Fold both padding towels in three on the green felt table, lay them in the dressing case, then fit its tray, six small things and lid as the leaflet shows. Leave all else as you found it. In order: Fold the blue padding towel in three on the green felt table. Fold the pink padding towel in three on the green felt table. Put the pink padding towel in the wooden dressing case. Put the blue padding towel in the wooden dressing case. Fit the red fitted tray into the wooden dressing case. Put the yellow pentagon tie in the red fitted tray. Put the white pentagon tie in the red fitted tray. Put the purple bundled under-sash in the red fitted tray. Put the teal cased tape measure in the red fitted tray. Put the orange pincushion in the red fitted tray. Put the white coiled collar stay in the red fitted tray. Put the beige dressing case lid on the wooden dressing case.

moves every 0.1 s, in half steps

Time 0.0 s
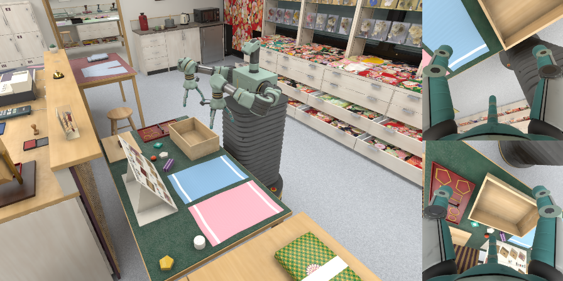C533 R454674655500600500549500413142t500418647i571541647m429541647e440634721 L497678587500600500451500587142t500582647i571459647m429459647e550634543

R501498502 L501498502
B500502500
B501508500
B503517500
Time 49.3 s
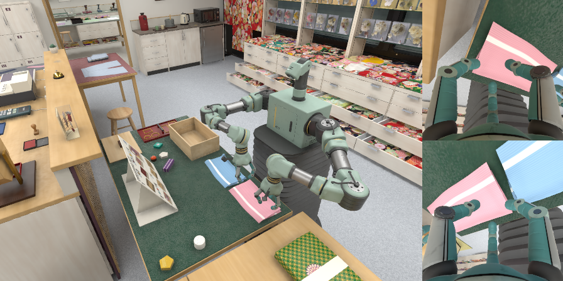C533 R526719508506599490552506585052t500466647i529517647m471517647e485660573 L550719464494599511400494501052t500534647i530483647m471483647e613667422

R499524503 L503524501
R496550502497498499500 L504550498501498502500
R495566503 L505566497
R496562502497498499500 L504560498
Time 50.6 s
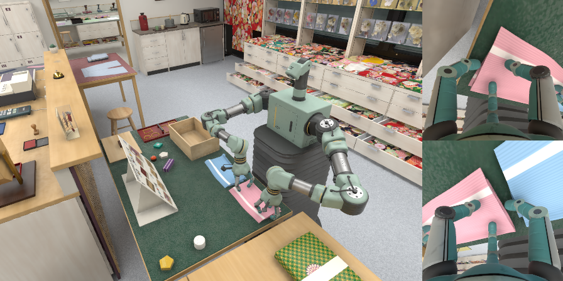C533 R525734508506599489551507586051t500467647i529517646m471516647e486671575 L551734463493599511400493500051t500533647i529483646m471483647e616674423

R508502489490500494500t500505500m505497500 L494504514512500505500t500495500
R508502489487500493500t500505500i497498501m505497500 L495504516513502507500t500495500i496502500m505503500
R507504492485500492500t500505500i497498501m505497500 L495504516513502509500t500495500i496502501m505503500
R505504493484500490500t500505500i497498501m505497500 L496504513515502508500t500495500i497502501m505503500
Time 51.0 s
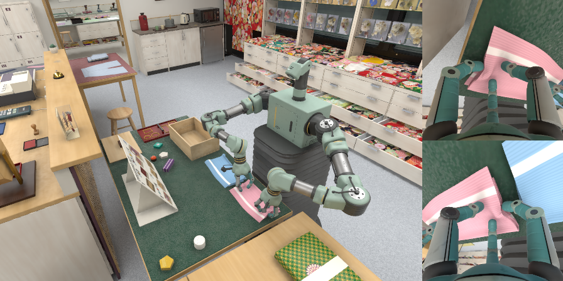C533 R526734506510598481551511585036t500474647i523513646m478512647e485673577 L549734465489598518401489500035t500525647i522487645m478487647e618676423

R506504495484500490500t500505500i497498501m506497500 L496504511515500508500t500495500i498502501m505503500
R504504496485500492500t500505500i498499501m506497499 L497504508515500508500t500495500i498502501m505503500
R505504497487500493500t500505500i498499501m506497499 L499504507513500507500t500495500i498501501m505503500
R504504500491500496500t500505500i499499502m505497500 L499502507510500506500t500495500i499501502m505503500
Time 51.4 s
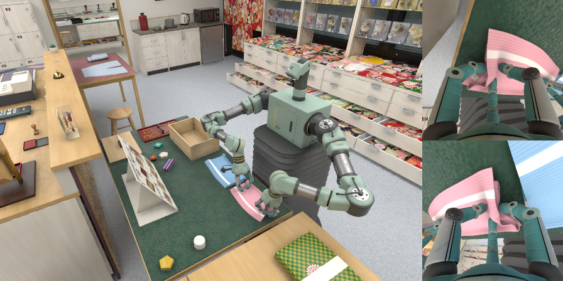C533 R527734505515595474552515584023t500480647i518510645m484509647e485678582 L549734466485595526401484499023t500520647i517490645m483490647e621677423

R503502501494500496500t500505500i499499502m504497500 L499502507506500504500t500495500i499501502m505503500
R503502501t500505500i499499502m504497500 Lt500495500i499501502m505503500
Rt500505500i498499502m505497500 Lt500495500i499501502m506503500
Rt500506499i498499501m506497499 L502502504t500494499i498501501m506504499
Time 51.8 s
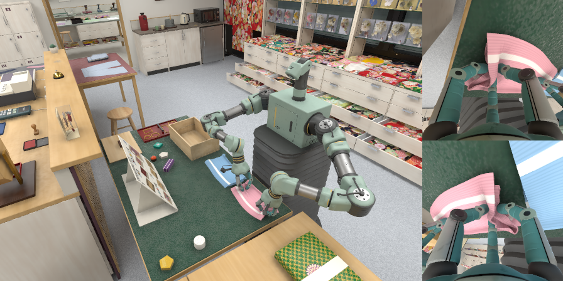C533 R527734505516595472552516584016t500484647i515509646m487508648e485679583 L548734467483595527401483498016t500516648i515492646m486492648e622677423

Rt500506499i498499501m506496499 Lt500493499i497501501m507504499
Rt500506500i497498501m507496499 Lt500493499i497502501m505503499
Rt500505500m507496499 Lt500498499i497502500m503501498
Rt500502499i500499500m505497498 Lt500493497i495503498m510506495
